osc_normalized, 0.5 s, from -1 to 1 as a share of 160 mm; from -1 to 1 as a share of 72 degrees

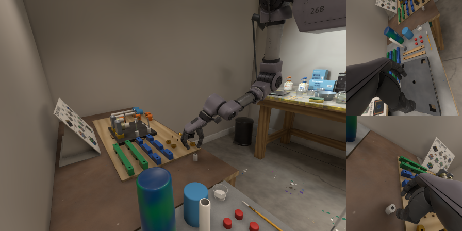R 372 -344 74, 0 0 -100, 87 -50 0, 32, tips 15 23 124, 23 71 125, 5 71 125, -11 40 66, -27 38 59. L 449 344 298, 4 38 -93, -52 80 30, 65, tips 15 -7 125, 24 -86 125, 5 -87 125, -11 -40 66, -27 -37 60. Base. Camera 805 205 466, -49 -81 -32, -84 53 -5

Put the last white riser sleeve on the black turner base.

[0.000, 0.000, 0.000, 0.000, 0.000, 0.000, 0.34, 0.000, 0.000, 0.000, 0.000, 0.000, 0.000, 0.000, 0.000, 0.000, 0.000, 0.000, 0.000, 0.000, 0.000, 0.000, 0.000, 0.000, 0.000, 0.000, 0.000, 0.000, -0.35, 0.000, 0.000, 0.000, 0.000, 0.000, 0.000, 0.000, 0.000, 0.000, 0.000, 0.000, 0.000, 0.000, 0.000, 0.000, -0.025, 0.077, 0.000]
